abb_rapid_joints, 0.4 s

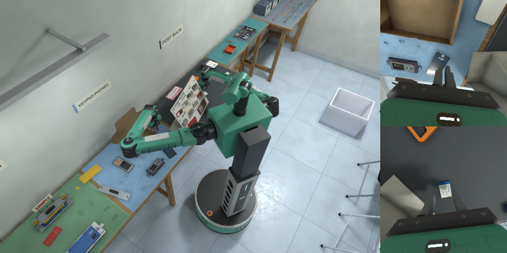R joints 64 12 -64 51 58 -89 16, 751 -125 47, 0 0 -100, 30 -95 0, 45. L joints 94 82 -107 119 -89 82 67, 422 429 153, -12 -6 -99, 50 -86 -1, 7. Torso joints 732. Base. Camera -702 619 1622, 57 -23 -79, -40 -92 -2
T_ROB_R: MoveAbsJ [64.4,12.1,-64.1,50.9,58.4,-88.5,16.0], vmax, fine, tool0;
T_ROB_R: g_MoveTo 44.6;
T_ROB_L: MoveAbsJ [93.8,82.3,-107.0,119.2,-89.2,81.5,66.6], vmax, fine, tool0;
T_ROB_L: g_MoveTo 6.9;
Set_torso [732.4];
Set_base [0.0,0.0,0.0];

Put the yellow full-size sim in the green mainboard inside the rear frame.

T_ROB_R: MoveAbsJ [63.4,11.6,-64.3,49.0,57.8,-86.7,14.9], vmax, fine, tool0;
T_ROB_L: MoveAbsJ [93.8,82.3,-107.1,119.2,-89.3,81.4,66.7], vmax, fine, tool0;
T_ROB_L: g_MoveTo 8.5;
Set_base [-0.1,0.1,0.0];
